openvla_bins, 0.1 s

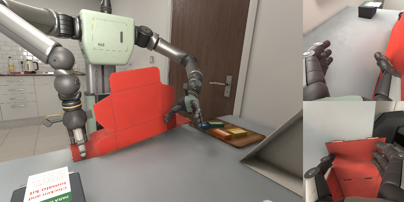R -260 167 599, 6 95 29, -50 -22 84, 90, tips 0 -55 145, 23 57 145, 0 54 147, -23 54 147. L 117 76 635, -40 60 -70, -85 3 52, 105, tips 0 61 146, 23 -61 146, 0 -61 146, -23 -60 147. Base. Camera 1146, 3 -97 -22

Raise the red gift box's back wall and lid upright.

128 128 128 128 128 128 191 128 128 128 128 127 128 128 128 128 128 128 128 120 129 143 128 128 128 214 128 128 128 128 128 128 128 128 128 128 128 128 128 128 128
